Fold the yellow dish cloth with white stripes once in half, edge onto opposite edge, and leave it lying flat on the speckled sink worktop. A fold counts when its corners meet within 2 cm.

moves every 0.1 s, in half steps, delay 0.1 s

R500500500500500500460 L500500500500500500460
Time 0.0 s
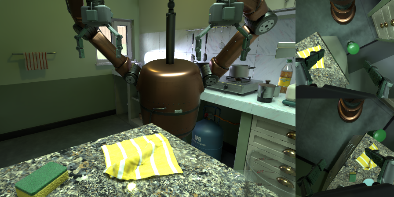C516 R455511431501600500599499486138e420476505 L566514413500600500599500486138e629473470

R502502498500502500460 L496502500500502500460
R503508492500506500460 L490508499500506500460
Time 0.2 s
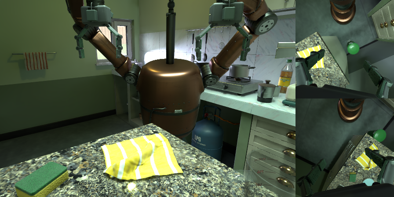C516 R455511431501600500599499486134e420476505 L566514413500600500599500486132e629473470

R506518480500512500460e498512480 L478518496500512500460
R509530467500520500460e500516468 L462530493500520500460
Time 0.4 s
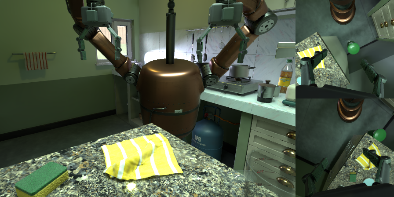C516 R455512430501600500599499484123e421476505 L565514413500600500599500484119e629473470

R512544447500530500460e509516457 L443542490500528500460
R515558431500540500460e522510452 L425554486500538500460
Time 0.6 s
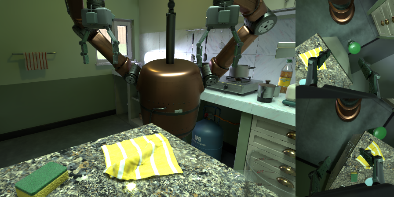C516 R456515427501600500598499479105e420478502 L562517412500600500598500478101e628474469

R518568419500548500460 L413562483500544500460
R521572413500550500460 L405566481500548500460
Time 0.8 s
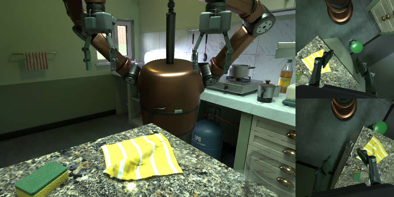C516 R457520421501600500594500467087e422479498 L555521411500600500595500467083e625474466

R521574409498552500460 L401570480500548502460
R521576407498552500460 L399570480500548502460e431522453
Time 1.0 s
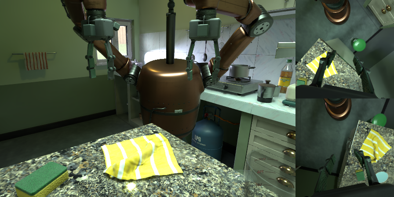C516 R459527412501600501586500450064e427480490 L545529409501600500587500451060e617477459

R521578409498552502461 L401572480500548502464e431524457
R521578411498552502500 L401574482498548502500
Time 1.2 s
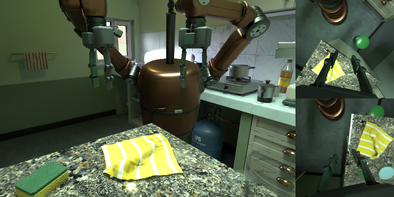C516 R461533406501600501580500440051e428482487 L538533407500600501582500442047e614478457

R521582413498552502500e536544429 L405580483498548502500
R521588415498552500500 L407584483498548502500
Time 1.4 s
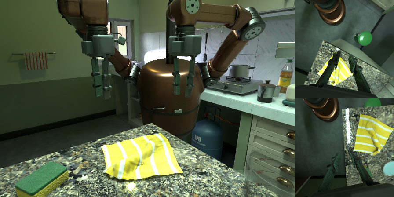C516 R462539398500600501570501428033e432484481 L530540406501600500573500431029e607480453

R518592423498550500500 L417588484500546502500
R517592435498546500500 L425588486500544502500e443546459
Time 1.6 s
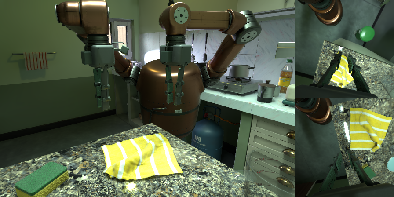C516 R464547391500600501558501418025e435488474 L522547404500600500562500422024e601483449

R514584451498538500500 L445584490500536500500e456540469
R511572467498528500500 L462574493498528500500e470532476
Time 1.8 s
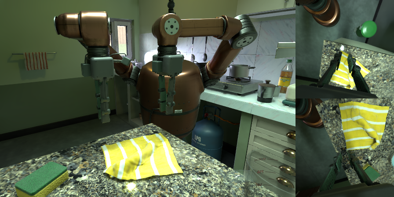C516 R465555385500600501546501411025e438493469 L516555403500600501551500414024e596488445

R504556480498518500500 L478558496500516502500e487524483
R501540492 L490540499500508502500
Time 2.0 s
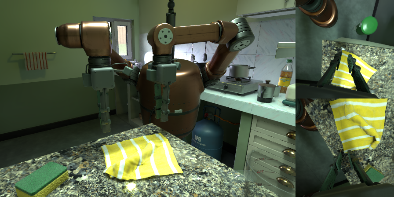C516 R466562382500600501538501407025e440497465 L512562402501600500543500410024e592492442

R502524498 L496524502
L500510502
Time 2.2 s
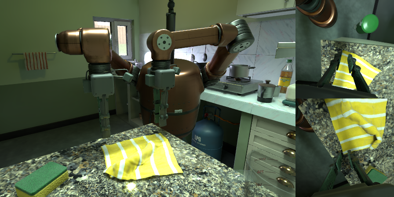C516 R466565382500600501536501407025e440497464 L512565402500600501543500410024e592492442

hold
hold
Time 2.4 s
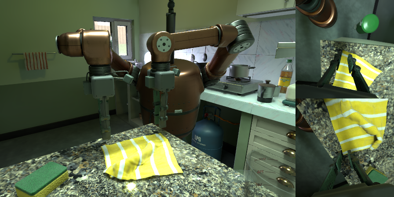C516 R466565382500600500537500407025e439498464 L512565402500600500543500409024e592493442

hold
R498514500 L500514500
R496532498 L498532498
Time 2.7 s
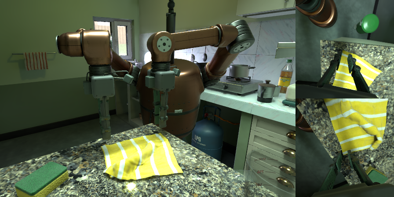C516 R466565382500600500537500407025e439498464 L512565402500600500543500410024e592493442

R494552496 L498550496
R494560494 L496558496
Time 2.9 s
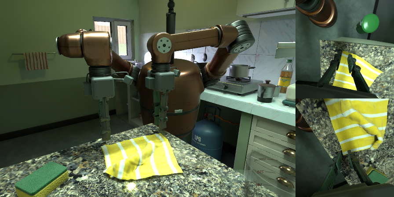C516 R466567382500600500537500407025e439498464 L512567402500600500543500410024e592494441

R496550496 L498552498
R500534498 L500536500
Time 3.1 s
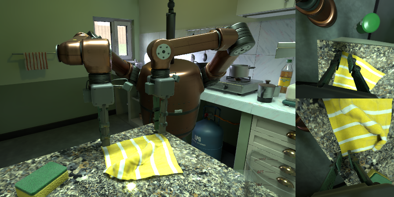C516 R466572381500600501537501407025e438501463 L512572401500600501543500410024e592496440

R500518502 L502520500
hold
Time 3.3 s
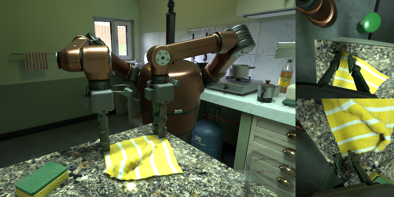C516 R465576380500600500537500407025e438502463 L511576401500600500543500410024e592498439

hold
hold
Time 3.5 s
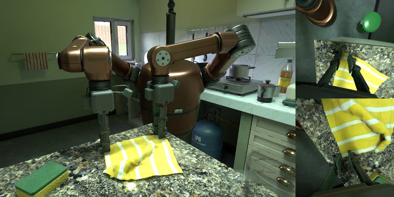C516 R466576381500600500537500407025e437502463 L511576401500600500543500410024e592498439

R500506498502500500492 L502508500500500500493
R500506496502500500490 L502506496500500500490
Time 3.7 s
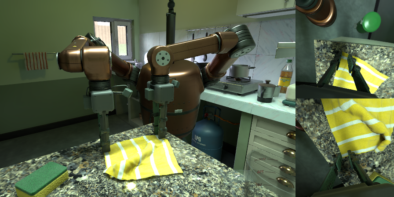C516 R466576381500600500537499407025e437502463 L511576401500600500543500410024e592498439

R502506494502500500490 L504506494
R502506494500500500490 L505506492502500500490e498500500
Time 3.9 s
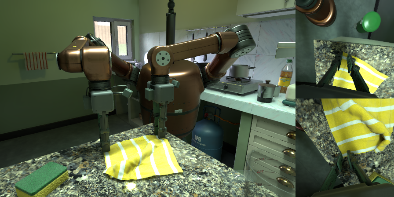C516 R466576380500600500536500407016e437502462 L511576401500600499543499410015e592498439

R505506492500500500493 L507506492502500500493
R505506490500500500494 L507506490502500500495
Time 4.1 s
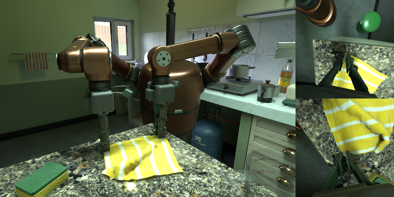C516 R466576380500600500536500407008e438503462 L512576400500600500543500410007e592498439

R505506490 L505506492
L505506492
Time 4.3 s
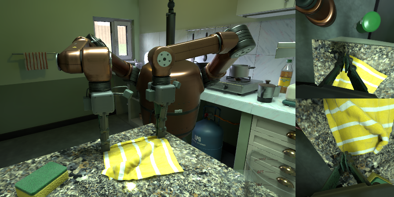C516 R466576379500600500536500407003e438503462 L512576400500600500542500409003e592498439

R504506496 L502506494
R504504498 L500504496
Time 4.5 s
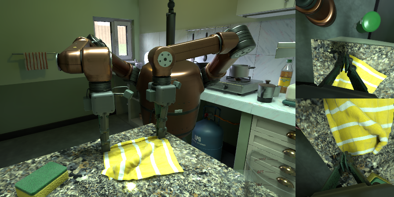C516 R467576378500600500536500407002e439504461 L512576399500600500543500409002e592498438

R504496494 L500496494
R507486492 L503486490
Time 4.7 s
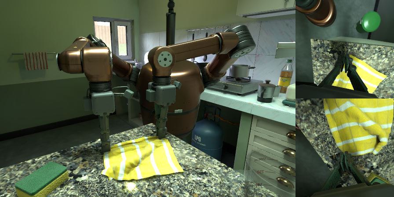C516 R467576378500600500536500407002e439504461 L512576399500600500543500410002e592498438

R509476487 L505478486
R511472487 L505472484
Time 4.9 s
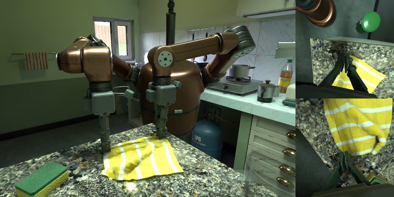C516 R467575377500600500536500407002e440504460 L513575397500600500543500410002e592498438

R509478491 L505478490
hold
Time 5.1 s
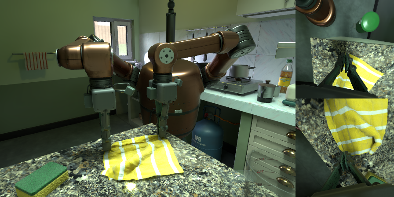C516 R468572376500600500537500407002e442504459 L513573396500600500543500410002e592498439

L500498498
L500498500
